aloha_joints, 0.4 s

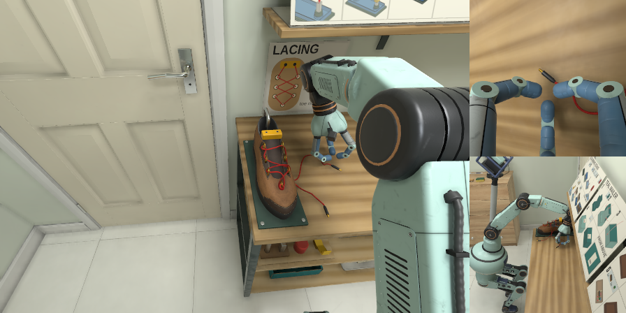R joints 5 28 68 -19 90 -46, 503 -132 851, -35 -32 -88, 63 61 -48, 17, tips 0 -17 133, 14 8 133, -15 8 132. Torso joints 60. Base. Head -5 46. Camera 92 203 1305, 70 -6 -72, -8 -100 0
[0.091, 0.491, 1.193, -0.339, 1.568, -0.802, 0.12, 0.000, -0.017, 0.133, 0.014, 0.008, 0.133, -0.015, 0.008, 0.132, 0.060, 0.000, 0.000, 0.000, -0.082, 0.799]

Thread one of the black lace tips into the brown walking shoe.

[0.095, 0.473, 1.307, -0.355, 1.478, -0.772, 0.12, 0.000, -0.017, 0.133, 0.014, 0.008, 0.132, -0.014, 0.008, 0.133, 0.060, 0.000, 0.000, 0.000, -0.085, 0.799]
